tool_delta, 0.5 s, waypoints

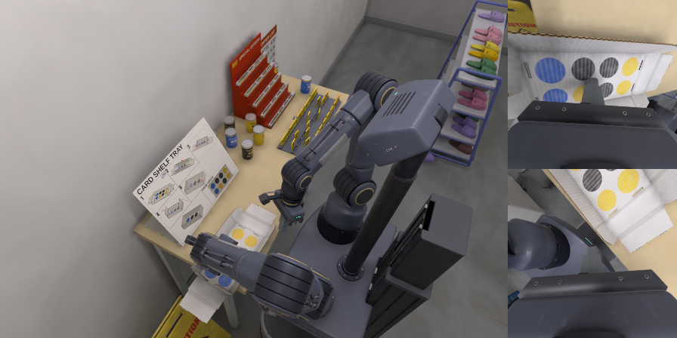R 75 952 508, -14 96 -22, -41 15 90, 0. L -96 1010 431, 18 94 30, 50 -35 79, 0. Base. Camera 1851, -1 79 62, 100 2 0

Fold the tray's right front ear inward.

R513533535500499501501 L499499504500500500500 B500500500
